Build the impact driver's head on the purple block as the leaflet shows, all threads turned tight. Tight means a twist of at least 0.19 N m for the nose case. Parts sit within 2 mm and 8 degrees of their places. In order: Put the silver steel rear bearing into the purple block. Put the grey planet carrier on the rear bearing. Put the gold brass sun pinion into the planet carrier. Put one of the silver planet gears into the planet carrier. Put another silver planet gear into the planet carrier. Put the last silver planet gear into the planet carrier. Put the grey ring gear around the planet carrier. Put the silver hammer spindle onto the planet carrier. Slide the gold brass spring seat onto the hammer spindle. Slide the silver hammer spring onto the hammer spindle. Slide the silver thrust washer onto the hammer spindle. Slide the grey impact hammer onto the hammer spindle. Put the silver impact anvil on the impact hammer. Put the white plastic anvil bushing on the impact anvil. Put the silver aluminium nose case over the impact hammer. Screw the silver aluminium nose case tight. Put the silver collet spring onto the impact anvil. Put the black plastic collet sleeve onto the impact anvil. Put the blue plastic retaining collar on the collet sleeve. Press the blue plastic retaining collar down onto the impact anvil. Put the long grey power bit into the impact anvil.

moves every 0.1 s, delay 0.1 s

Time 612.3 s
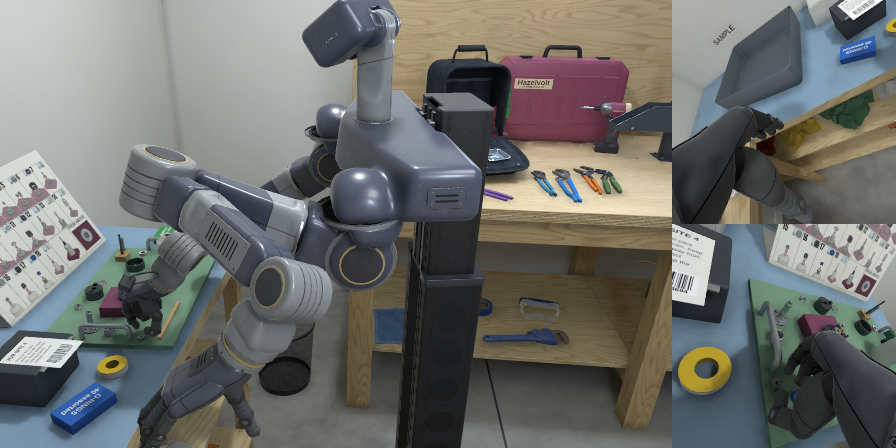C525 R404668477495599491418501557010t517529606i518565608m506543574r490540566l479539559e441635542 L463629374500600500600500509096t515512623i521394624m504394625r487393622l472396602e441567428

R500509500
R500507500
R500504500
R500503501
hold
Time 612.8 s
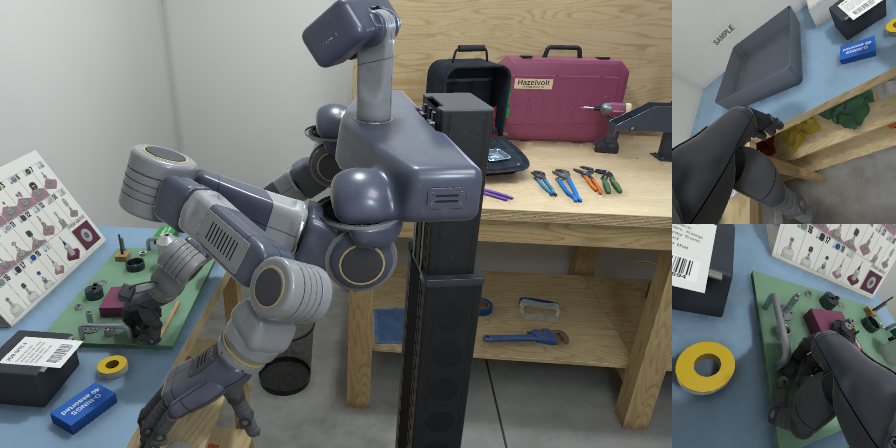C525 R404673477495599491418501557010t517529606i518565608m506543574r490540566l479539559e443637542 L463629374500600500600500509096t515512623i521394624m504394625r487393622l472396602e441567428

hold
Rt500504500i500496500
Rt500505500
Ri500496500
Rt500503500i500496500
Ri500496500
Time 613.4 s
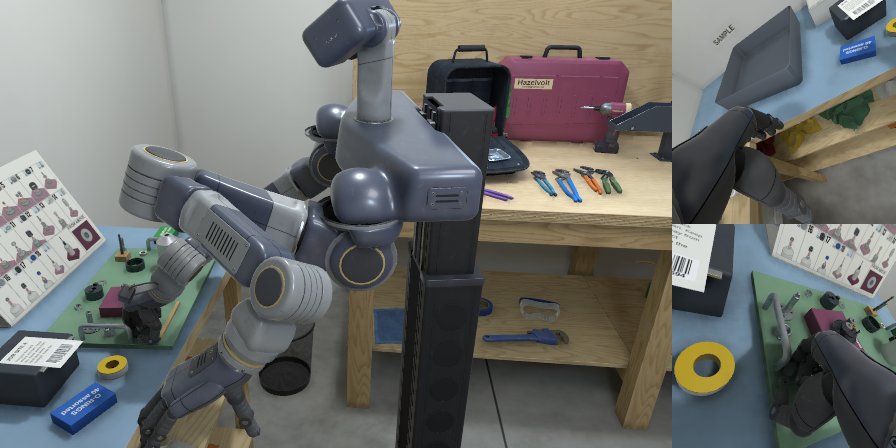C525 R404673477495599491418501557005t517533606i518561607m506543574r490540566l479539559e443637542 L463629374500600500600500509096t515512623i521394624m504394625r487393622l472396602e441567428

Rt500499500i500500501
Rt500500499i500499499r500500499
Rt500501499i500498499m500500497r500500497l501500497
Rt501503499i501497499
Rm500500497r500500497
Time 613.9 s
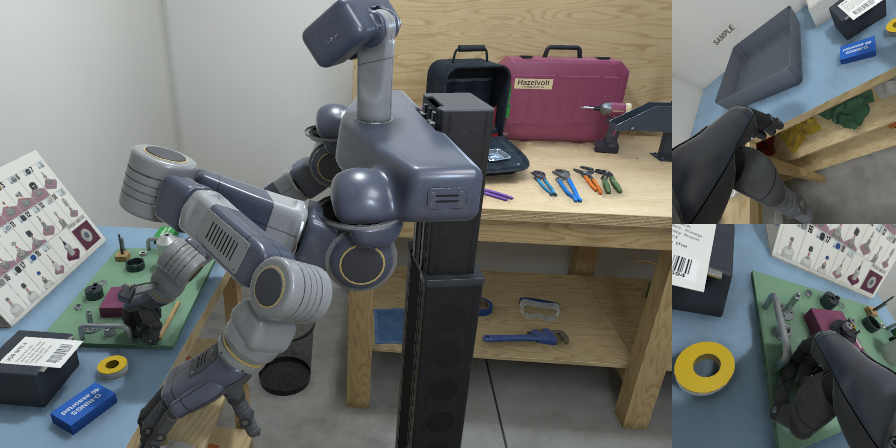C525 R404673477495599491418501557003t517533606i518559607m506543573r490540565l479539559e443637542 L463629374500600500600500509096t515512623i521394624m504394625r487393622l472396602e441567428

Ri500497499m500500497r500500497l500500498
R501499500t500503499m500500497l500500498
R501498500m500500497r500500497l500501498
R501496500m500500497r500501498l500501498
R502493501
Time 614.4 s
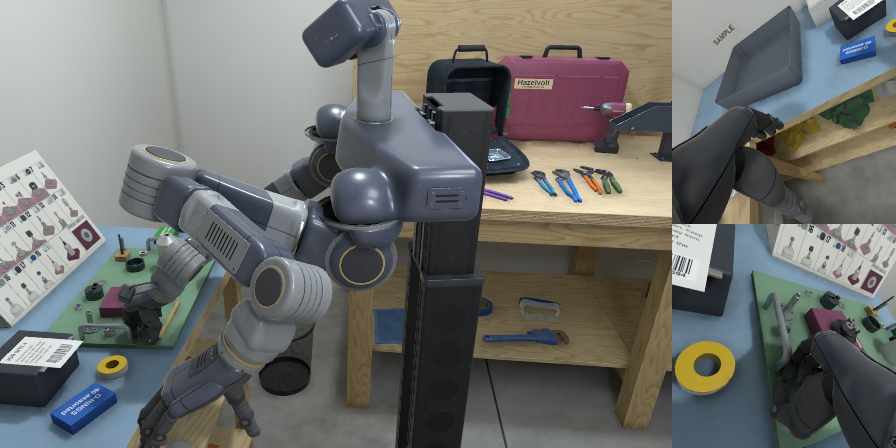C525 R404673477495599491418501557002t518534606i518559607m506543568r490540561l479539555e443637542 L463629374500600500600500509096t515512623i521394624m504394625r487393622l472396602e441567428

R503491501e496494501
R502489501i500497499m500501499r500501499l500501499
R502486501
R503484501
R503483500
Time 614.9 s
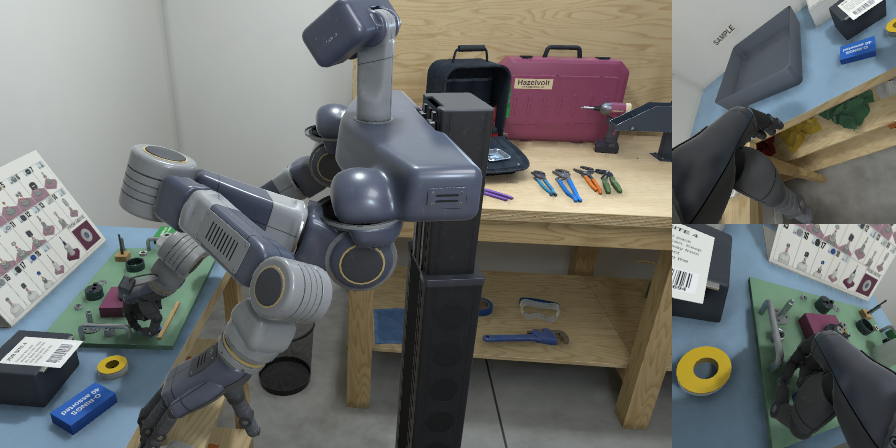C525 R404668478495599491418501557003t518534606i518559607m506544565r490541559l478541553e441635542 L463629374500600500600500509096t515512623i521394624m504394625r487393622l472396602e441567428

R503482501
R501482506500499500500
R497482512
R492485521500499500500e499492518
R488488529500498500500e502493527
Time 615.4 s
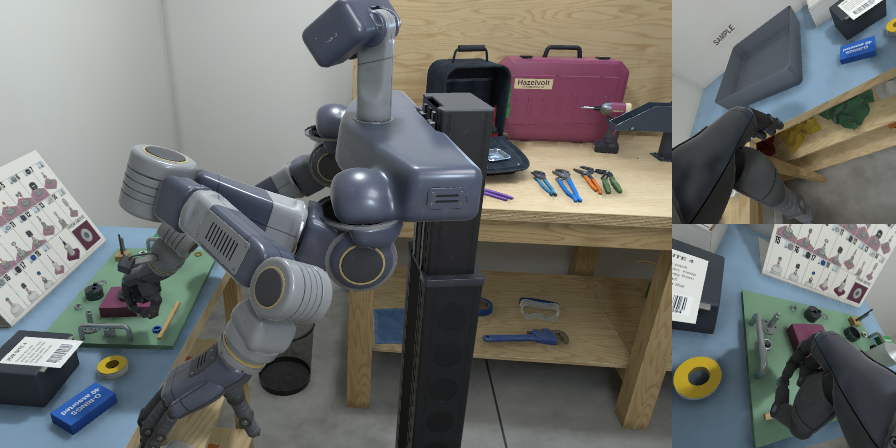C525 R404658480495599491417501556003t518534606i518559608m506544565r490542559l478541553e439632543 L463629374500600500600500509096t515512623i521394624m504394625r487393622l472396602e441567428

R484491537500497500500e507496534
R483493542500497500500e511498537
R484496541500497500500e514499534
R485499536500497500500e514500529
R488502529e513501523
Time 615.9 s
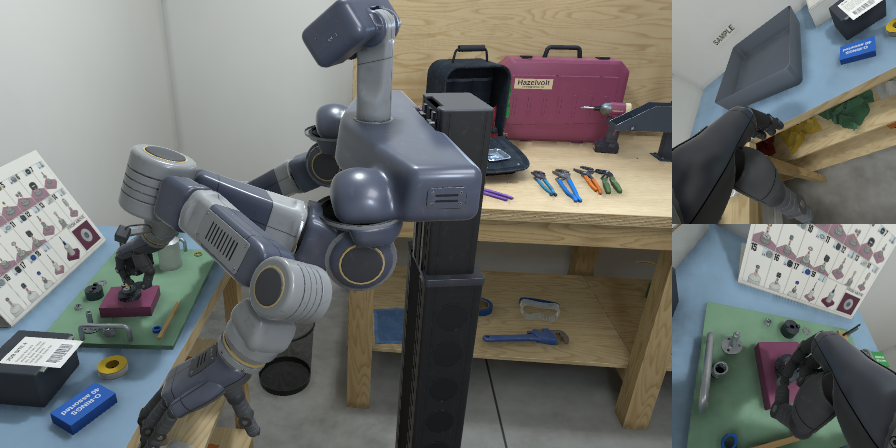C525 R395654500495599490415501552003t518534606i518559608m506544565r490542559l478541553e443629561 L463629374500600500600500509096t515512623i521394624m504394625r487393622l472396602e441567428

R491504522500499501500e511501516
R495506512
R499508504
R501505501500500500500
hold
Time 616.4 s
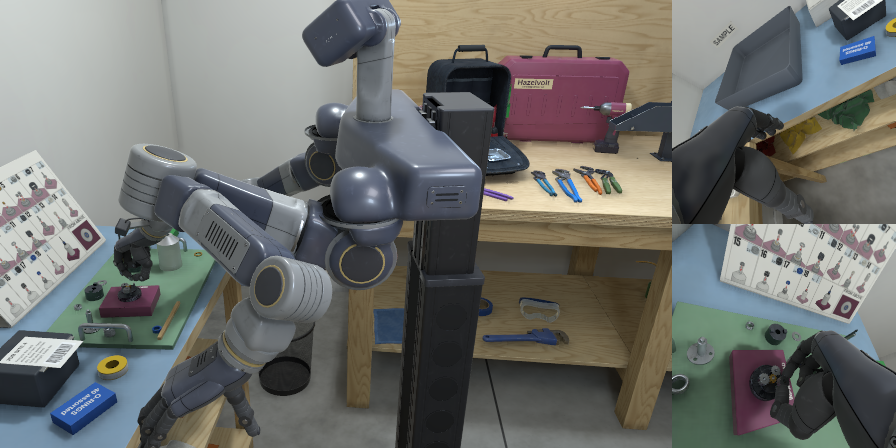C525 R391657510495599490413501550003t518534606i518559608m506544565r490542559l478541553e449630569 L463629374500600500600500509096t515512623i521394624m504394625r487393622l472396602e441567428

hold
R501500501
R501501501
R501502501
R501502502501500500500
R501502501i501496498
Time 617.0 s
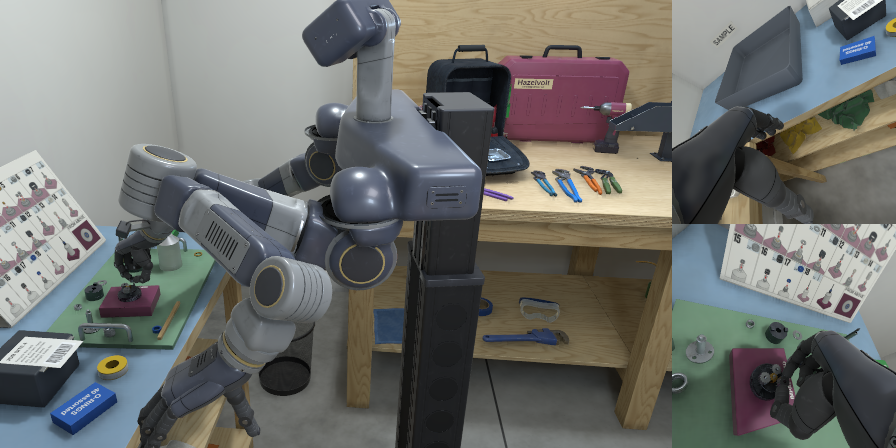C525 R391658510495599490413501550003t518534606i518559608m506544565r490542559l478541553e449631569 L463629374500600500600500509096t515512623i521394624m504394625r487393622l472396602e441567428

hold
R501502500
hold
R501502500
hold
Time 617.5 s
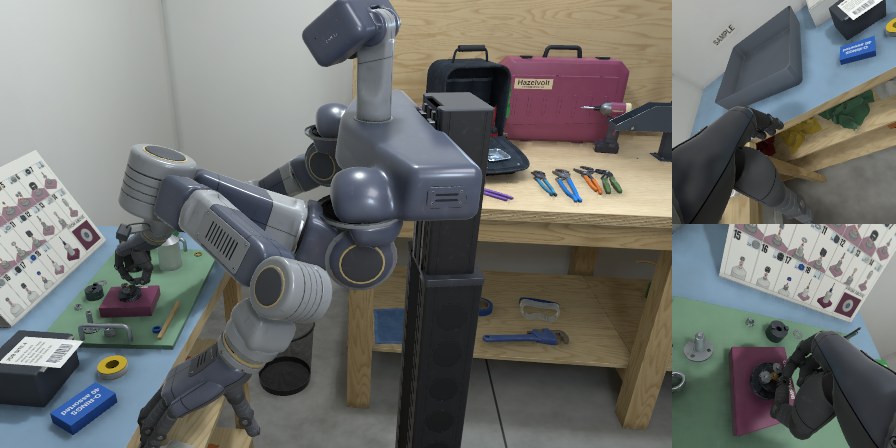C525 R390659510495599491413501550003t518534606i519558607m506544565r490542559l478541553e450631569 L463629374500600500600500509096t515512623i521394624m504394625r487393622l472396602e441567428

hold
hold
R501501500
R501503500
R501503501
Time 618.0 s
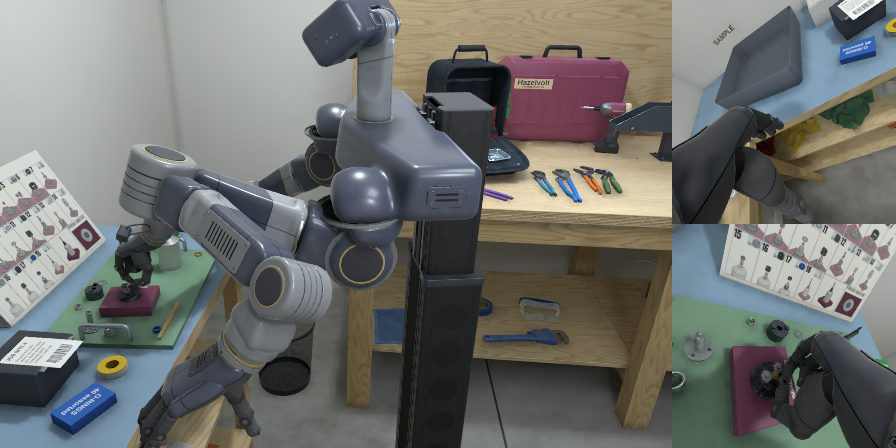C525 R391660510495599491413501550003t518534606i519558607m506544565r490542559l478541553e450632569 L463629374500600500600500509096t515512623i521394624m504394625r487393622l472396602e441567428

R501501501
R501500500
hold
hold
hold
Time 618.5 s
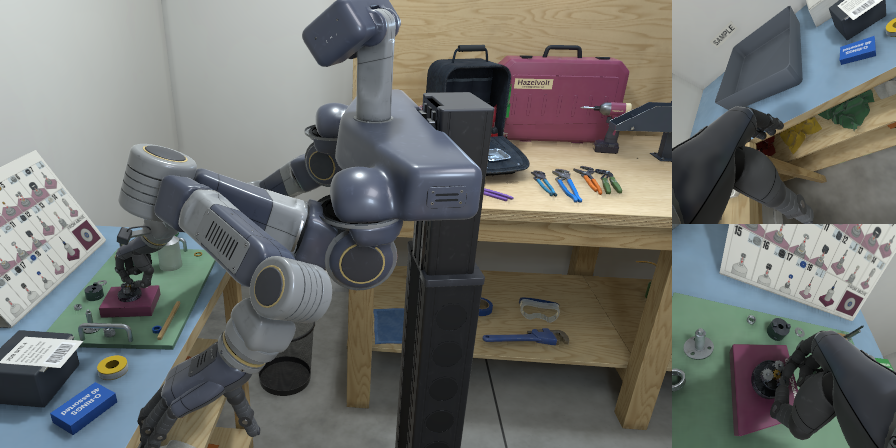C525 R391661510495599491413501550003t518534606i519558607m506544565r490542559l478541553e450632569 L463629374500600500600500509096t515512623i521394624m504394625r487393622l472396602e441567428

Rt500502499i500497499
Rt500501500i500499500
Rt500499500i500501500
Rt500498500i500502500
Rt500496500i500503499
